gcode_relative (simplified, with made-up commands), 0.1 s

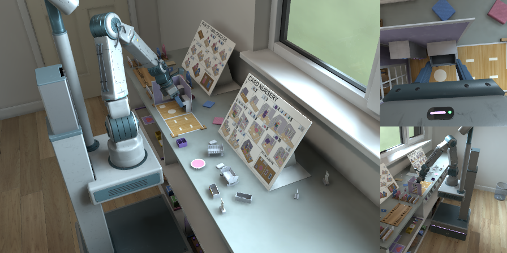R 389 250 779, 41 0 -91, -1 -100 -1, 55. Base. Camera -110 -1229 1710, 29 77 -57, 92 -38 -5

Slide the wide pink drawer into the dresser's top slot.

G91 G1 X2.1 Y0.6 Z0.7 A-0.4 B1.2 C-0.1 S51.4
